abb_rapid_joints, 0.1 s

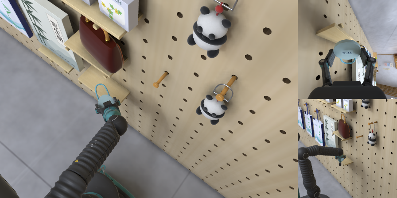R joints -10 -13 127 -128 -44 96, 455 200 616, 37 62 -69, -88 48 -4, 70. Torso joints 25. Camera 151 -195 1734, 36 21 -91, 61 -79 5
MoveAbsJ [-10.0,-12.7,127.3,-127.8,-44.1,95.9], vmax, fine, tool0;
g_MoveTo 70.3;
Set_torso [24.6];

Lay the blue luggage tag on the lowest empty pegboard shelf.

MoveAbsJ [-13.8,-5.5,122.3,-133.8,-42.8,102.5], vmax, fine, tool0;
g_MoveTo 63.0;
